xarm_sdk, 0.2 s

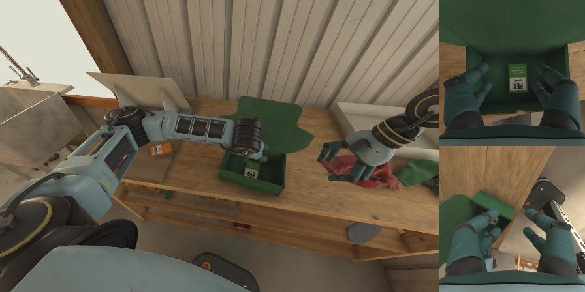R 464 -182 1044, -2 26 -97, -84 -53 -13, 40, tips 18 -28 131, 19 28 131, -19 28 131, -19 -28 131. L 493 52 975, 53 -3 -84, 1 -100 5, 74, tips 19 45 131, 19 -45 131, -19 -45 131, -19 44 131. Base. Head 22 48. Camera 127 28 1397, 62 25 -74, 38 -93 0
right.set_servo_cartesian([463.7, -182.3, 1043.6, -172.6, 13.0, -55.9])
right.set_gripper_position(303)
right.move_thumb(18.5, -27.8, 131.3)
right.move_index(18.6, 28.2, 131.3)
right.move_middle(-18.6, 28.2, 130.9)
right.move_ring(-18.6, -27.8, 130.9)
left.set_servo_cartesian([493.1, 52.2, 975.0, 176.9, -32.2, 2.1])
left.set_gripper_position(560)
left.move_thumb(18.7, 45.1, 131.0)
left.move_index(18.6, -44.8, 131.2)
left.move_middle(-18.6, -44.7, 131.3)
left.move_ring(-18.6, 44.4, 131.3)
base.move(0.0, 0.0, 0.0)
head.move(22.0, 48.0)

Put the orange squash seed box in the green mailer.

right.set_servo_cartesian([463.8, -182.1, 1043.6, -172.6, 12.8, -55.9])
right.set_gripper_position(304)
right.move_thumb(18.4, -27.9, 131.3)
right.move_index(18.6, 28.6, 131.2)
right.move_middle(-18.6, 28.6, 130.8)
right.move_ring(-18.6, -27.9, 130.8)
left.set_servo_cartesian([482.5, 120.3, 1014.2, 171.1, -27.9, 27.0])
left.set_gripper_position(562)
left.move_thumb(18.7, 44.5, 131.0)
left.move_index(18.6, -45.0, 131.0)
left.move_middle(-18.6, -44.5, 131.2)
left.move_ring(-18.6, 44.8, 131.2)
head.move(21.9, 48.0)
